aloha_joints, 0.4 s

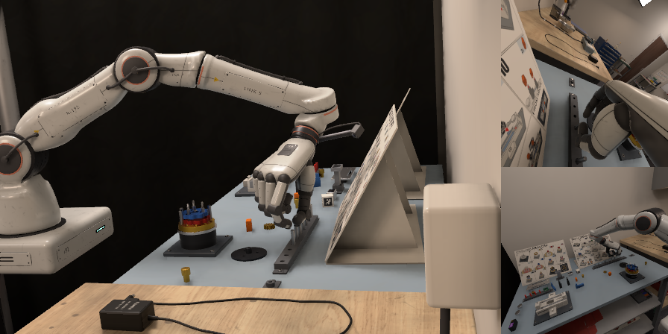R joints -13 55 57 -74 121 93, 699 5 52, -5 -11 -99, -44 -89 12, 3, tips 24 49 155, 25 85 157, 9 62 105, -14 57 94, -30 56 84. Torso joints 506. Base. Camera 948 -1182 424, -26 95 -19, 96 25 -9
[-0.230, 0.966, 0.994, -1.295, 2.104, 1.620, 0.02, 0.024, 0.049, 0.155, 0.025, 0.085, 0.157, 0.009, 0.062, 0.105, -0.014, 0.057, 0.094, -0.030, 0.056, 0.084, 0.506, 0.000, 0.000, 0.000]

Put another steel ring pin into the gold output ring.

[-0.229, 0.973, 1.005, -1.278, 2.076, 1.646, 0.02, 0.025, 0.049, 0.155, 0.025, 0.084, 0.157, 0.009, 0.061, 0.105, -0.014, 0.058, 0.093, -0.030, 0.056, 0.084, 0.506, 0.000, 0.000, 0.000]
